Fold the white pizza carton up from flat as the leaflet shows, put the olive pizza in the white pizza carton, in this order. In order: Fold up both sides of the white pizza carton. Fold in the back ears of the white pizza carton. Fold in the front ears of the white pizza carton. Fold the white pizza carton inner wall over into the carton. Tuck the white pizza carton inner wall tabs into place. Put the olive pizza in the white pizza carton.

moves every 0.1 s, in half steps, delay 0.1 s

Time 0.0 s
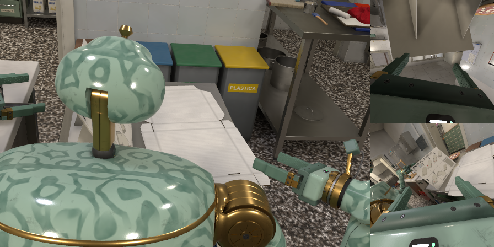C531 R555625424423507563562532572110e584691377 L422622471581506558443481580110e355674397

hold
B499499501
B498495505
B496490511
B494485517
R502500499 L502498499 B491481522
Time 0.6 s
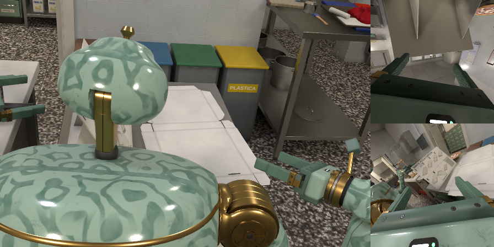C531 R556625425421508561560532573110e587691379 L423623468579506561441481579110e357674392

B489476528
B488471532
B486467537
B485463541
B484460545
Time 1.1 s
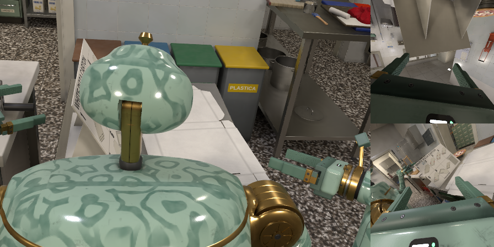C531 R563625428414508551550532580110e599691386 L425622454571506570432481571110e370674371

B483457548
B481454552
B480452554
B480450555
B480448557
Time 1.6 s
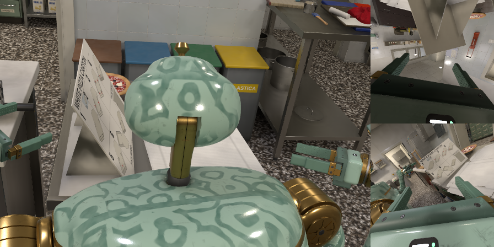C531 R573625434406508533534532588110e616691400 L432622434557506582420481557110e394674342

B479447559
B479447559
B479448558
B480448558
B480449557
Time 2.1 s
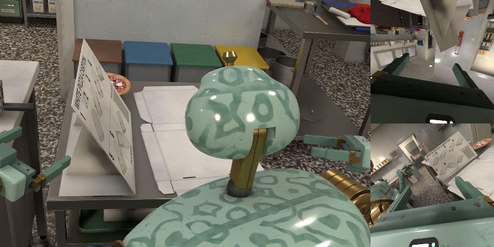C531 R582625444401508513514532594110e632691420 L445622414538506592410481538110e427674315

B480451555
B481454552
B482456550
B483459546
B484462542
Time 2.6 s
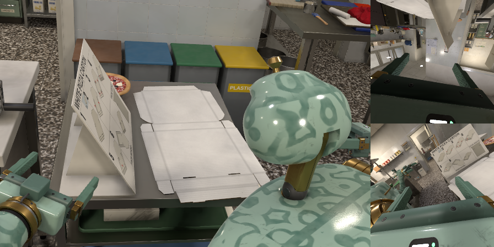C531 R588625454400507494496532595110e641691439 L460622398520506598404481520110e460674298

B486466537
B488470533
B490475528
B491480523
B493484518
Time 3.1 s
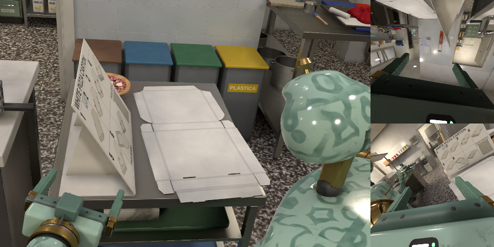C531 R591625460402507482486532593110e646691452 L470622390508506599402481509110e482674291

B495489512
L500500500 B497494507
hold
B499497502
B499494504
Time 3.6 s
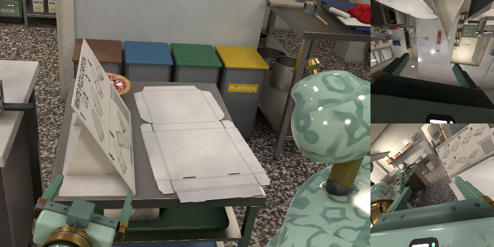C531 R592625461402508480483532593110e647691455 L472623388506506600402481507110e487674290

B498490508
B497486510
B495483513
B495480515
B494477518
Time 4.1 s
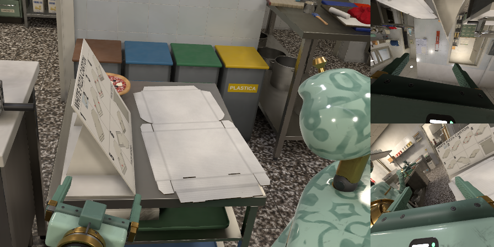C531 R594625466403507476480532592110e649691462 L477622388502506600402481503110e496674290

B493473520
B492470522
B492467524
B492464527
B491461529
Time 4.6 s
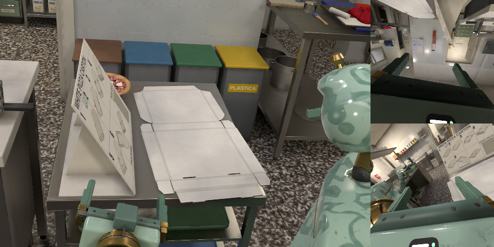C531 R598625476406508468472532590110e653691476 L488622389493506600402481495110e515674292

B490459531
B489456533
B489454534
B489452536
B489450537
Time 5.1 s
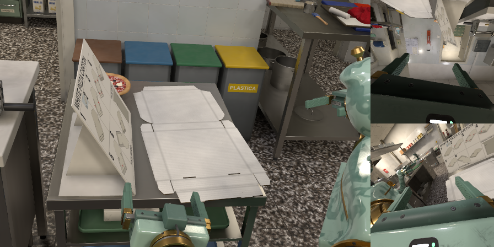C531 R602625491410508456461532586110e657691498 L504623391481506598403481483110e543674299

B488448538
B488446540
B487445541
B487444542
B487443542
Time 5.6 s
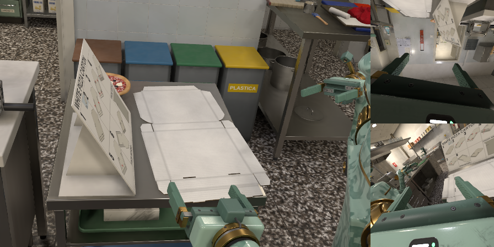C531 R605625509418508444449532580110e658691524 L522622396467506594407481469110e574674310

B487441544
B487441543
B487441544
B487441544
B487442544
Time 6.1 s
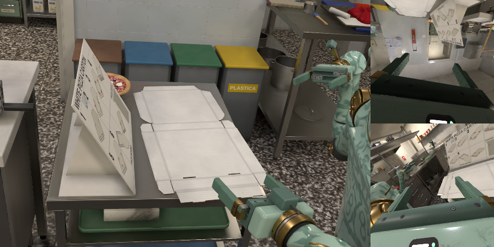C531 R604625530428507431437532570110e654691553 L541622405452506588413481454110e606674328

B487441544
B486441544
B487443542
B487443542
B487444542
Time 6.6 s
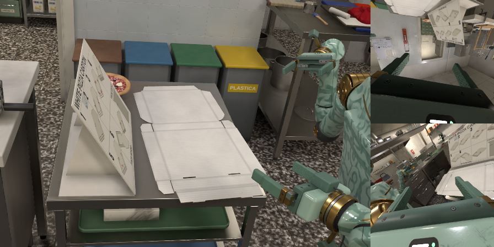C531 R601625549440508421426532559110e646691580 L558622416439506579422481441110e635674351

B487446540
B488447539
B489449538
B489450538
B489453535
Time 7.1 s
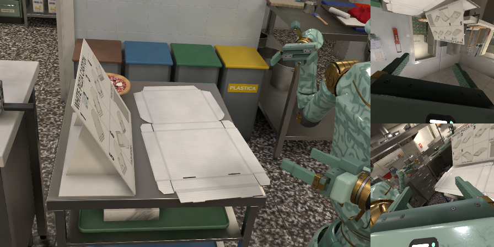C531 R595625567452507413419532548110e636691604 L572622429428506569431481430110e657674375

B489455533
B490457532
B490460530
B491462528
B491465526
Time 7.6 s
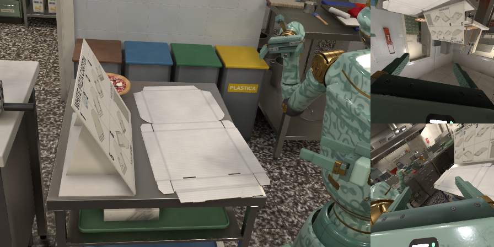C531 R588625580462507408414532538110e625691621 L582622440421506561439481423110e672674396

B492468524
B493472521
B494475519
B495478517
B495481514
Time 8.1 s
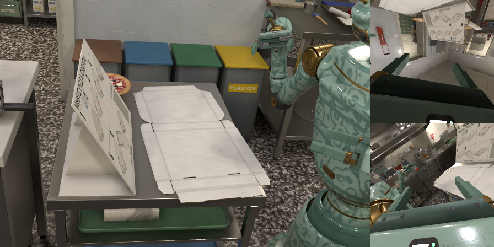C531 R583625588469507405411532532110e616691632 L587622448416506554446481418110e681674412

B496484511
B497488509
B498491507
B498495504
hold
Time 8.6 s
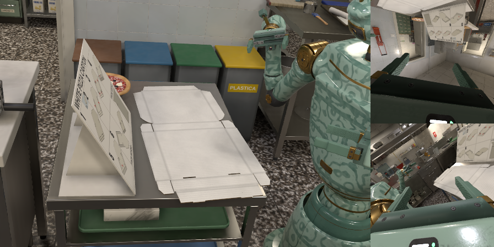C531 R581625591472507404410532529110e613691636 L589622451415506552448481417110e684674418

hold
hold
hold
hold
hold
R491496492497494503500 L497502508502504499500
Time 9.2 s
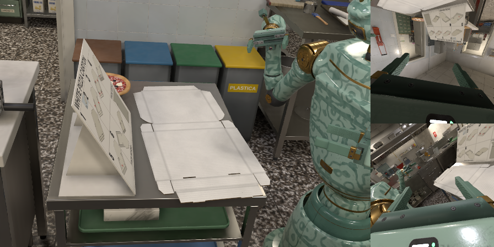C531 R581625591472507404410532529110e613691636 L589622451415506552448481417110e684674418

R480492483493488504500 L493506519503508497500
R467488468490480506500 L488510532506514495500
R455482454487474509495 L484516543508518493495
R442478434486466512500 L478520557509526492500
R434478417488460513497 L474524568509530489492
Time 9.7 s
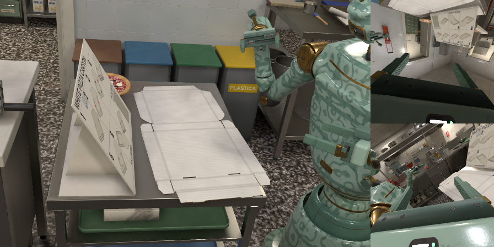C531 R571621581492497400404528506105e602690634 L586626461423507564436488424105e678674417

R430480402491460514500e403470473 L474526570504534486500e435500498
R434484393496464514500e397462467 L474526570500534484500
R443490385505468515500e399450466 L477526568495534485500
R450498382513474515495e402442463 L478528567491532484495
R455510378519480518500e407436457 L477528565486530483500
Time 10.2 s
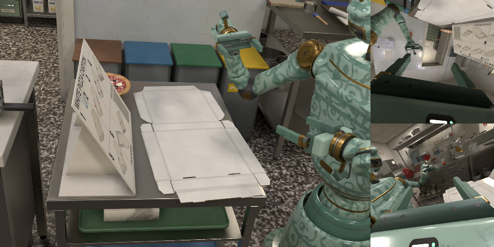C531 R555617553527498404405516473097e576678626 L579633480447517583415498447097e660672417

R456520379526484520500e414434450 L476530564480530483500
R455534381532488525500 L474530565474528483500
R451546386536494529495 L474532565469526482495
R443558398541500536500 L473534563461522483500
R432568413547506539497 L473534563457518484497
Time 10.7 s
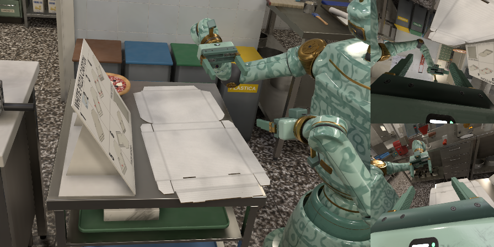C531 R542627522534533412406503465092e556659612 L572643497473545585405502469092e636661419

R417574435551510543500 L473534563454514484500
R401576456551514546500 L472534562450510485500
R391570481550518549500 L470532557450506488500
R388562499548520549497 L471530552450502491497e422424560
R400544516541518541500 L477524541457498493500
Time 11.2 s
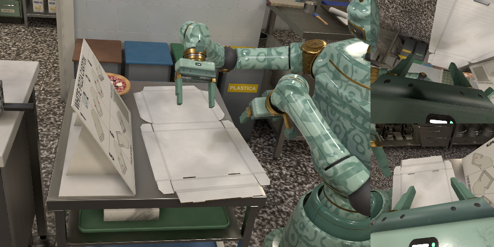C531 R516646511502576435406479473086e548640602 L564652512488580559403503476086e613641431

R415532521533514535500 L484518533465498496500
R439520518525512526500 L488512523476498497500
R459510514516508518500 L492506515483498499500
R481502509508504509500
hold
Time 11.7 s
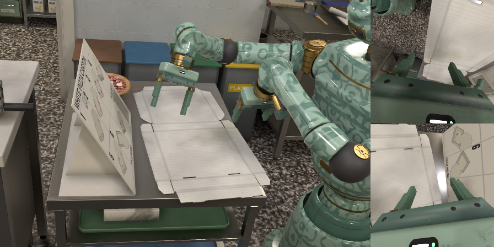C531 R502652515481585451409466475086e547634599 L561655517489591540403500474086e606631440

R500498500 L501498502
hold
R502500499 L501500502
R502508496 L501510504
R501520489500500503500 L499522508499500498500
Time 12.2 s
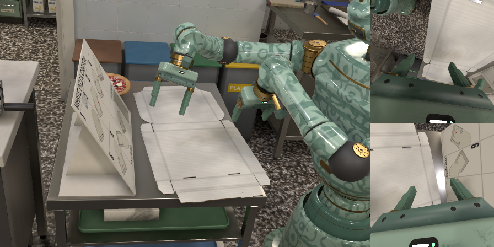C531 R502652515481585451409466476086e547634598 L561656518489591541403500474086e606632440

R497540479501502504500e503528485 L497542515499500496500
R496556471502502506500e503536476 L494560521498500494503
R497568463504502507500 L494574524498500494500
R497572463502502509500 L494578527496500495504
R499568469502500509500 L496572522496500495500
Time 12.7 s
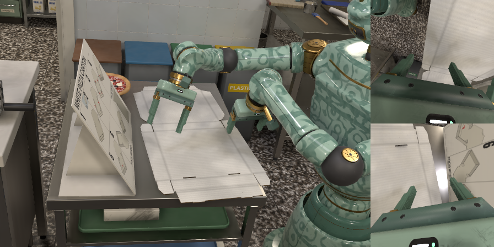C531 R500667507476585453411462477086e548643593 L559672523494592538403504474090e604640445

R499558477 L497560518
R499542487 L498546510
R500530494 L500530506500500500500
R502518499500500503500 L501516502
R503514500 L501510502e503514503
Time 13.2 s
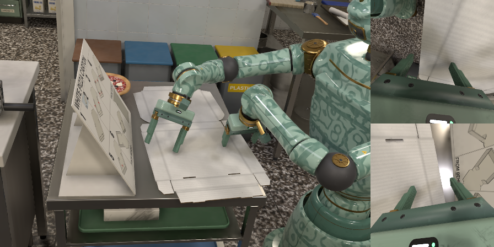C531 R500677504473585454412459476085e549647590 L559683526495593537403505475090e604645448

hold
hold
hold
R511512504502502493503 L514506498500502497500
R526512509505506485509 L533506498500504497500
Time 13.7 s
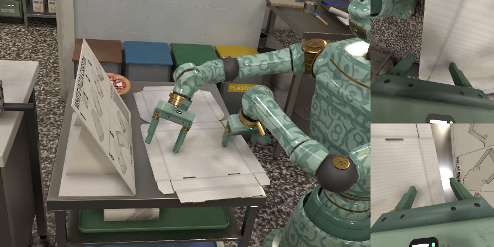C531 R500677504474585454411460477084e549647591 L559683525494593537403504475090e604646447

R548516516507508475500 L562506499500506497500
R567524522508510467507 L581506499499510496500
R568526523508512464500 L585506500499512496500
R564526521508510467503 L577506500500510494500
R548522516506506476500e504516507 L558504500500506494500
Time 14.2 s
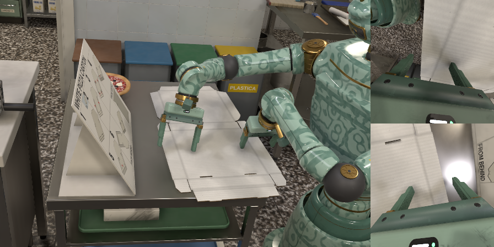C531 R514680509495592461402488483098e549647593 L577684525496593538402503483090e609648440

R530516511504504483500 L537506500500504497500
R515508505504502486500 L518512500498502510500
R506500500504502486500 L508518501494500524500
R503494500503500485500 L506522500493500535500
R501488502501500486497 L503524500495500536497
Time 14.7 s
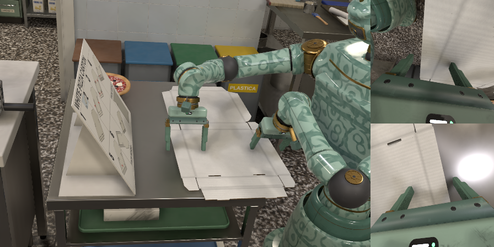C531 R518681510509593463401503485099e549647591 L581686525481592535402485485090e611649438

R504490502502500487500 L500522500495500534500e509514495
R506494500502500490474 L497516500494500527480e504512499
R515498503502500490500 L492508499497500515500
R525500505502500490500 L486504499500500506500
L489502499
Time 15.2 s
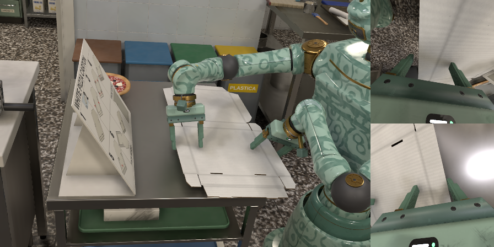C531 R521679510518592465402513485072e548645590 L580688525461586532408464486075e612651437

R513502502
L493504498
hold
R510502499 L493504498500500500506
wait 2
R510506499500500503500 L494498500501500483500
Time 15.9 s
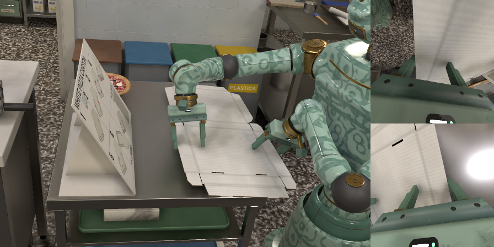C531 R521679511517592465402513485072e548645590 L580688525461586532408464486074e612651436

R510510499498500510496 L496492498504500468504
R510512499496500517500 L494488500506500458500
R510510499497498521500 L493488498506500452490
R513506499495498525500 L490486498506500449500
R514504498495498525494 L486486496506498455497
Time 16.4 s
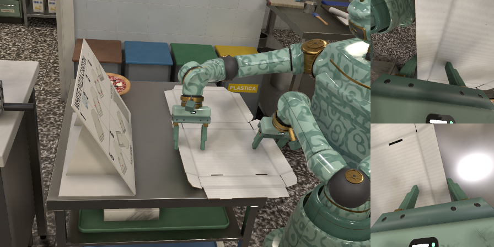C531 R521681511501593462401495486071e549649596 L580684525495593537401501486067e610648439

R514504498499496517500 L480484496505498466500
R513508499 L475482495503498482500
L468482493502498496500
R510510499 L464482495500498506500
R510510499500498500507 L459486493498498513500
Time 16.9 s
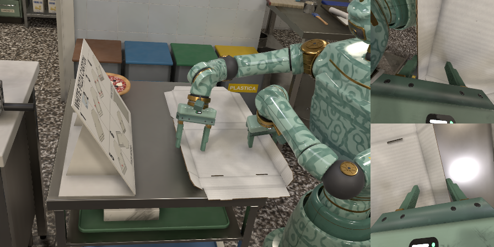C531 R522680511494592461402487486068e550649598 L575680524509591539402517485067e607645442

L459492493496500517500
L461498494497500518500
L465502496499500517500
L469504495499498514500
L476504497498498510500
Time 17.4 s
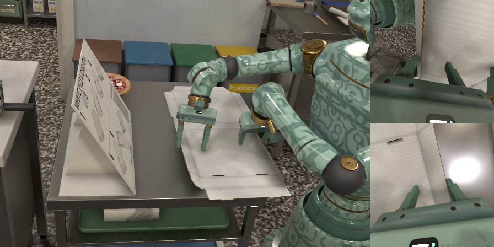C531 R522680511494592461402487485068e550649598 L567680523499593538401505485067e606643443

L503504500
L524506503500498503500
L531520505502500499500e510526494
R506508498 L524534503500500497500
R510498499500500506500 L511528501
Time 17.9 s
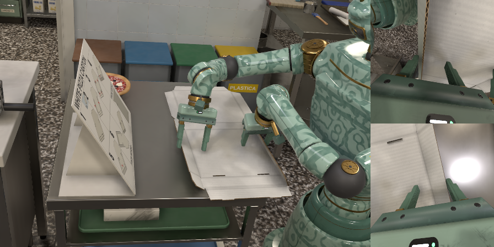C531 R523680511494592461402488485067e550649598 L572682524500592538401506485067e607646442

R518488500498500510500 L500518500
R528484502
R540484503500498497500
R545490506504498486500
R546496505504498480500
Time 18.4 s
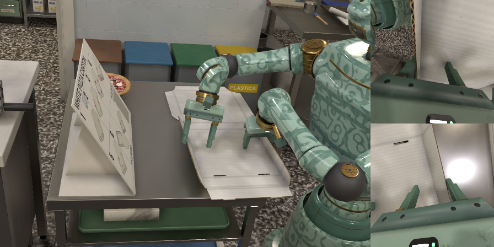C531 R528676512491592461402484485068e550648600 L573684524500593538401506485068e608647441

R542506503503500479500
R540512503501500480500e505516496
R531512502503500485500e503516497
R523514502 L495506497
R497512497 L496500498
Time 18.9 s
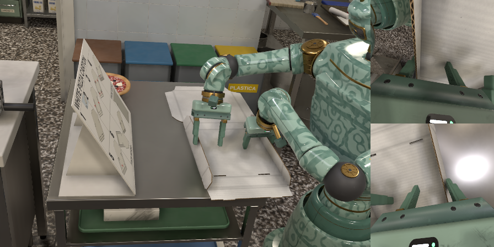C531 R535677513501593462401495486067e550650600 L573684524499593538401505485067e608647441

R470508497500498497510 L500492500
R450502506503504497500 L512480514498494501500
R445494522504514499504 L525472532497486500510
R452488536509534498500 L525476544490470495500
R460492548516554497515 L518484551486452491522
